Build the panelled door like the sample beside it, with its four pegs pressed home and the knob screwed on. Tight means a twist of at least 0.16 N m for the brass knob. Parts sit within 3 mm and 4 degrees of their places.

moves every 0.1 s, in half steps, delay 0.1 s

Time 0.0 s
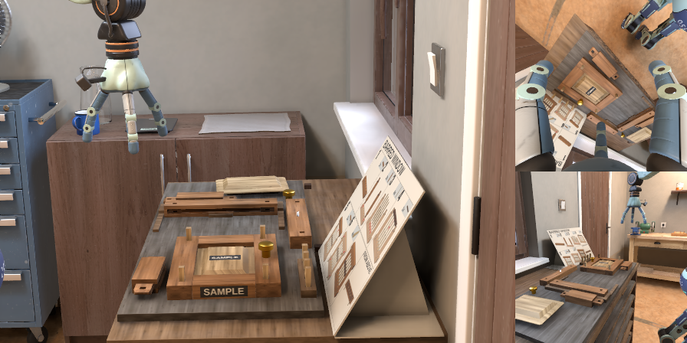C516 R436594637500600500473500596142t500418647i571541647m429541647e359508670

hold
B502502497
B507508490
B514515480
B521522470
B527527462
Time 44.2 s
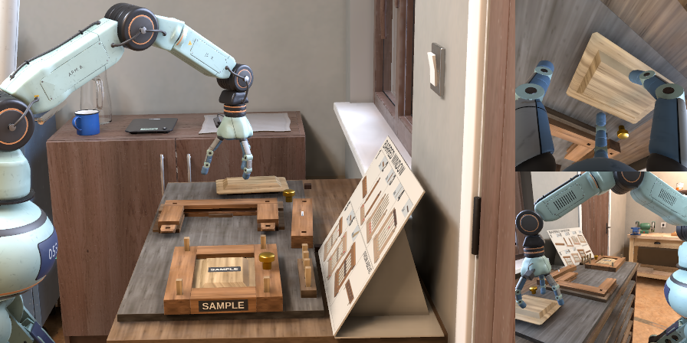C516 R478655805497600500600503507118t500423647i554531647m446531647e422554753

Rt500512500i515509497m486509497
Ri511506498m488507498
Ri509505498m491505498
Ri508504498m492504498
Ri507504498m493504498
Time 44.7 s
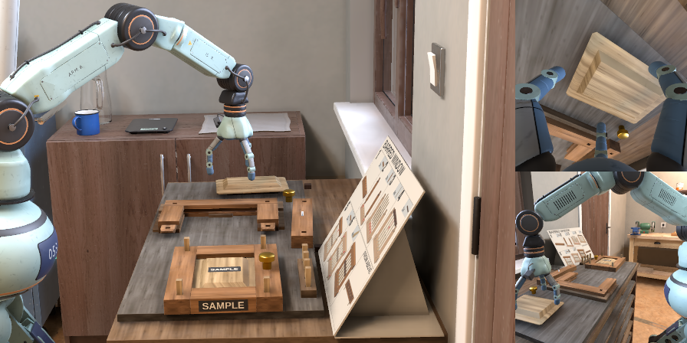C516 R478655805497600500600503507136t500435647i571541644m430540644e422554753

Ri507504498m494504498
Ri506504498m494504498
Ri506504498m494504498
Ri504503498m494503498
R500502500
R498514501
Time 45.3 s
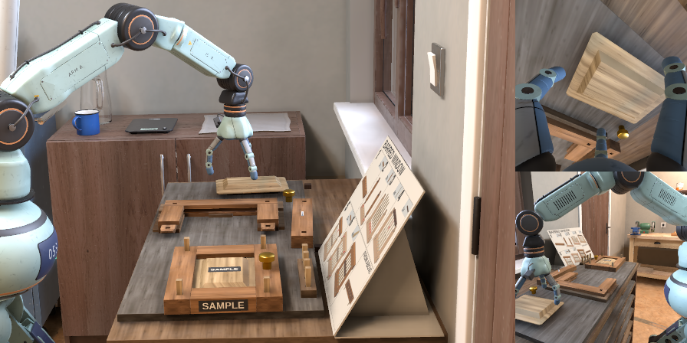C516 R478655805497600500600503507142t500435647i582548640m418547640e422554753

R498528501500498500500t500501500
R500536500
R500538500t500502500
R500536500
R500530500t500502499
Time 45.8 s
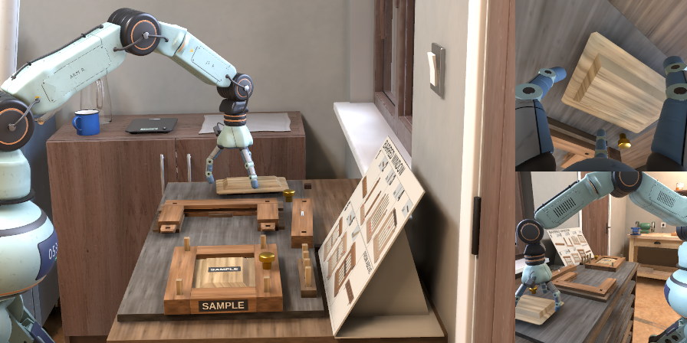C516 R478663806497600500600503508142t500436647i583548640m417548640e424559755

R500516500
R500506500
hold
hold
Rt500500501i478487507m522487507
hold
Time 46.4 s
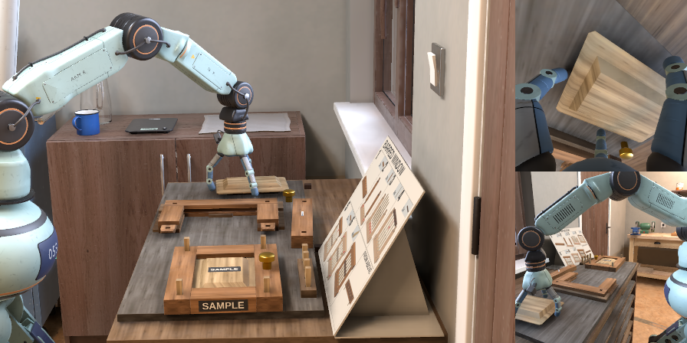C516 R478667806497600500600503508142t500438646i582548640m418547640e424560755

Ri482489504m518490504
Ri495500503m504501503
Rt500497502i483495506m516495506
Rt500512502i464484507m536483507
Rt500527500i446472501m555472501
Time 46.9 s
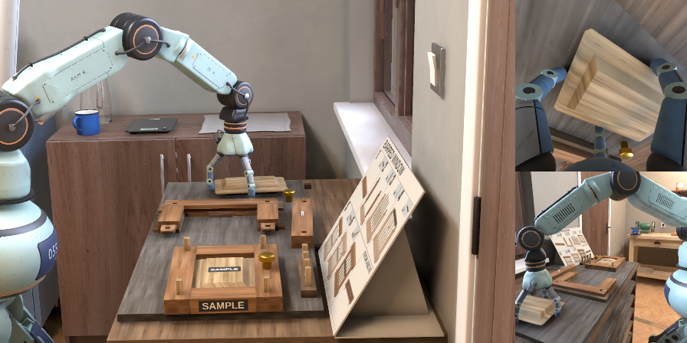C516 R478666806498600500600502508134t500438648i572537645m427537645e424560755

Rt500531498i441471498m559472499
Ri441474498m559475499
Rt500525497i440479497m560479498
Rt500521498i440482498m561481498
Ri439482498m561482498
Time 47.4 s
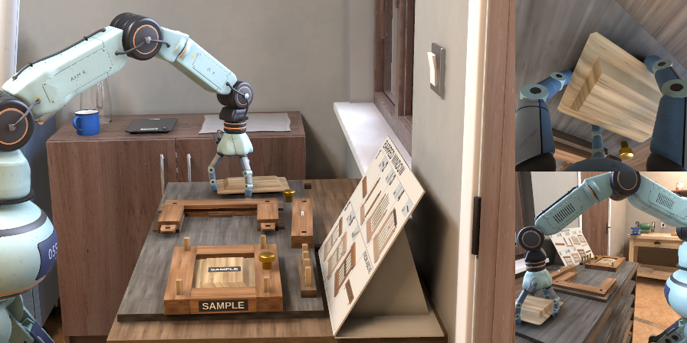C516 R478666806497600500600503508124t500447649i572530645m428531645e424560755

Ri439483498
Rt500519498m561483498
Rm562483498
Rt500518498i438483498
Rt500517498i438484498m562483498
Rm562484498
Rt500516498
R500488500i437484497m563484498
R500466500t500515499i437485498m563485498
R500440496t500514499i437485497
R497418488i437486497
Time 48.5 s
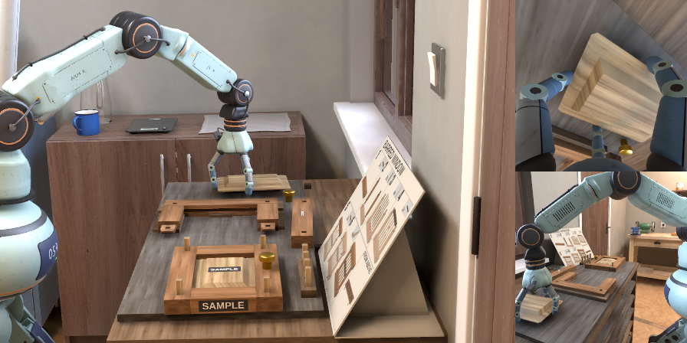C516 R478662805497600500600503508124t500448649i572532645m428532645e423556754

R493424462t500513499i436486497m563486498
R484456423500502500500m564486498
R479482392t500512499
R477494377500504500500i436487497m564486497
R476498376t500511499m564487497
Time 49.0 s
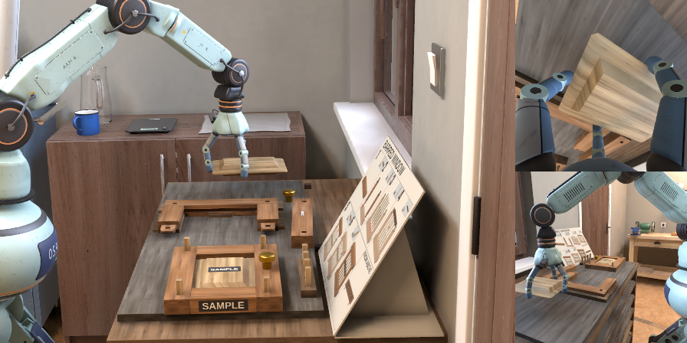C516 R475650790497600501600503507124t500448649i572532645m428532645e419542744

R475498374i435487497m565487497
R475498374499502498500t500510500i435488497
R473498375500504500500t500509500
R475496378498504501500m565488497
R477496377
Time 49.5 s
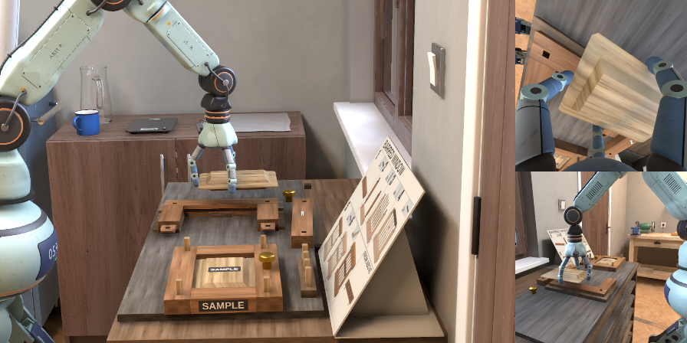C516 R468650753497600502600503504124t500447649i571532645m428532645e413527723

R476498376497502499500t500508499i434489496m566489497
R476498376
R474498377500504500500t500507500
R474498377t500506500i434490496m566490497
R478510391497502499500
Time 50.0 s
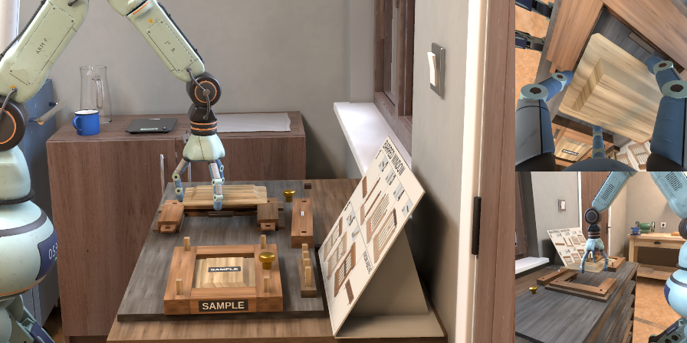C516 R462650719497600502600503502124t500447649i571533645m428532645e408521708

R483534414497502499500
R491546444
R497546473
R500532496m567490497
R499518503
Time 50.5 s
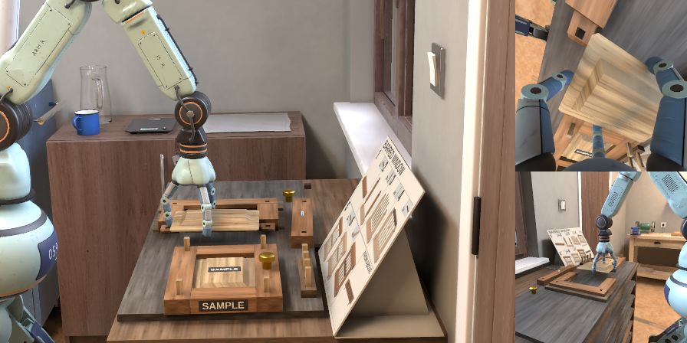C516 R459659702497600501600503500124t500447649i571533645m428533645e413525703

R501506502
R500502500
R500500500
hold
hold
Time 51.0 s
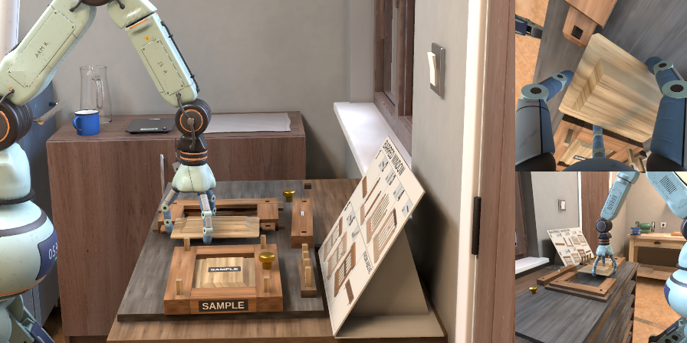C516 R459661703497600501600503501124t500447649i571533645m428533645e414525703

hold
R500510504
R502522506
R500526504
R500522504
R499512510
